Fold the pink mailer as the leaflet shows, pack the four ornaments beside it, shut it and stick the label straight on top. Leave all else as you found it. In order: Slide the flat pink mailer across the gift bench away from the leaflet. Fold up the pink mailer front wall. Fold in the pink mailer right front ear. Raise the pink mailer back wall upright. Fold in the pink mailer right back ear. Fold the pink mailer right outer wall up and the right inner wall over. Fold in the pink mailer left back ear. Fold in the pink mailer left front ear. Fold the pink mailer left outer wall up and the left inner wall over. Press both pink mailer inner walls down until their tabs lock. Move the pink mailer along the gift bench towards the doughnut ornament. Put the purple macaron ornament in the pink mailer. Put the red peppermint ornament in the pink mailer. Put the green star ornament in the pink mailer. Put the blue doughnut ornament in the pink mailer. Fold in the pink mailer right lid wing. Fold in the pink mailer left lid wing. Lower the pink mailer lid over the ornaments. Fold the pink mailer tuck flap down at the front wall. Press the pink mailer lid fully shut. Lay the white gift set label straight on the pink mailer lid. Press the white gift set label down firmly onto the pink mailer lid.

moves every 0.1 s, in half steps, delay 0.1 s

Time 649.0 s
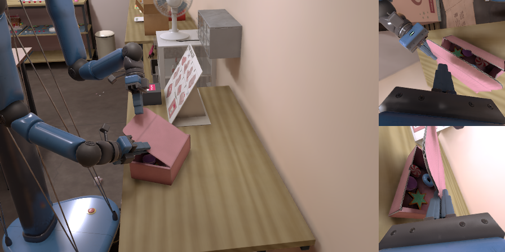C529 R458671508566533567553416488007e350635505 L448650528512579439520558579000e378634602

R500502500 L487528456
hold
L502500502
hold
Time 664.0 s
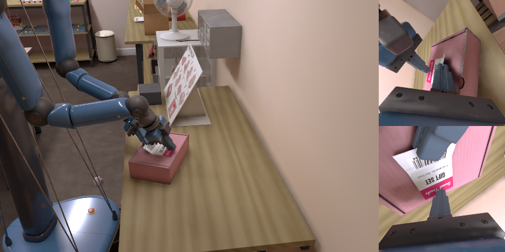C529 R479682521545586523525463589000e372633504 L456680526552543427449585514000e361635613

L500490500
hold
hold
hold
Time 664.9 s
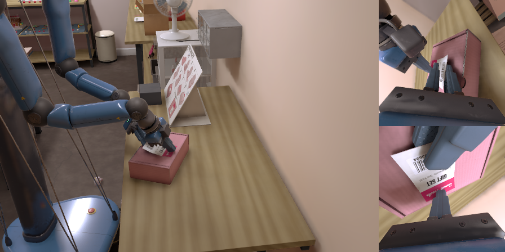C529 R479683521546586523525462589000e372633504 L455678527552544427449585514016e360635614

R484478503 L463452550
R463476509 L460440555
R448490514 L463436550500500500540
R461516510 L478460531500500500540
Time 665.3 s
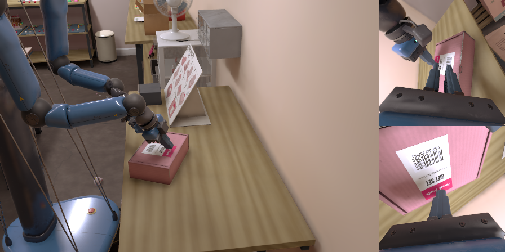C529 R475680522545586523525463589000e368634504 L448668538552544427449585515016e348633620

R486534503 L494488509498500500540
R502528500 L502500498498500500540
R504508499 L504502497500500500540
R496492501 L502502500500500500531
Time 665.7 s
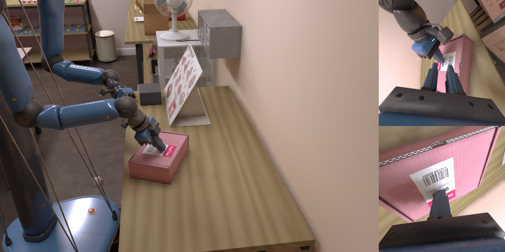C529 R470683524546586523525462589000e363635504 L445663542552544427449585514029e343632621

R485476505
R463476511
R448490514
R461516510
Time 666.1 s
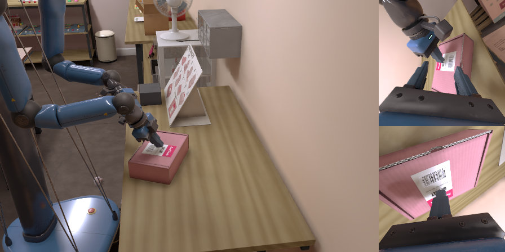C529 R467680525545586523525463589000e360635503 L445663542552544427449585514060e343632621

R486536503 L500500500
R500528500
hold
R502508500
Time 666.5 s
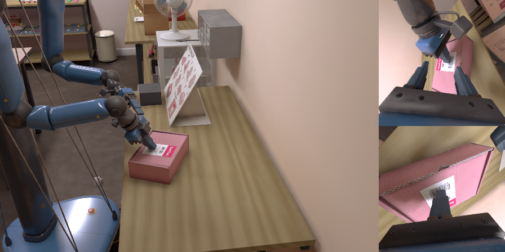C529 R461684526546586523525463589000e355635503 L445663542552543427449585514060e343632621

hold
hold
R501472494
R499436484500500500540
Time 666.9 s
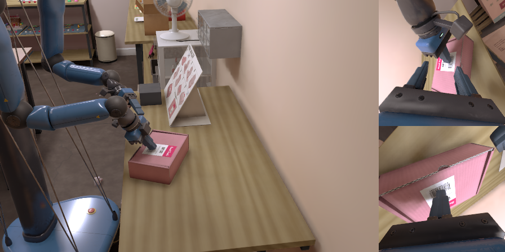C529 R461684526546586523525463589000e355635503 L445663542552543427449585514060e343632621

R498424468500500500540
R493432453500500500540
R492446436500500500540
R492458426500500500540
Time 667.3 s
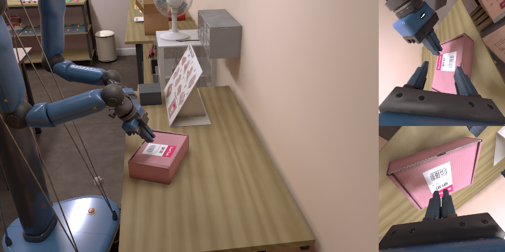C529 R460669519546586523525463589016e355635503 L445663542552544427449585514060e344632621

R493464422500500500529
R492468428
R495480456
R499494486
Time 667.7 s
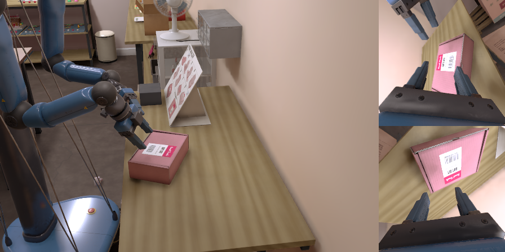C529 R458661503546586524525462589060e356635502 L445663542552544427449585514060e343632621

hold
hold
hold
hold
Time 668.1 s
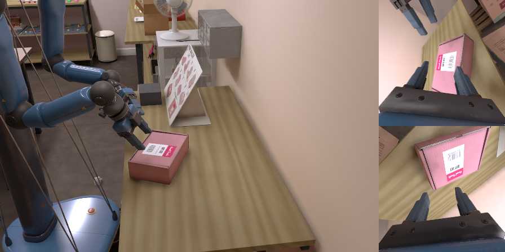C529 R458660501546586524525462589060e357635502 L445663542552544427449585514060e343632621

hold
hold
hold
hold
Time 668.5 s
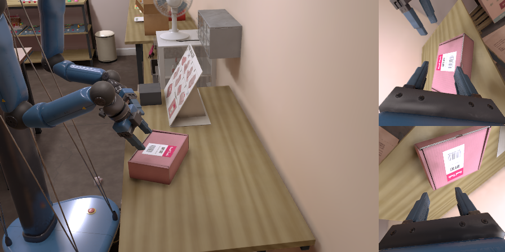C529 R458660501546586524525462589060e357635502 L445663542552544427449585514060e343632621

hold
hold
hold
hold
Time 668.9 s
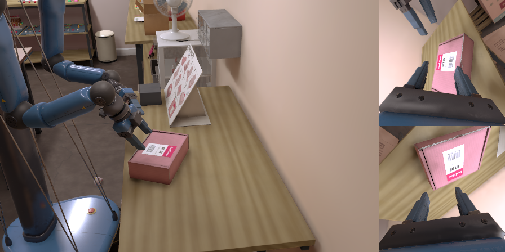C529 R458660501546586523525462589060e357635502 L445663542552544427449585514060e343632621

done
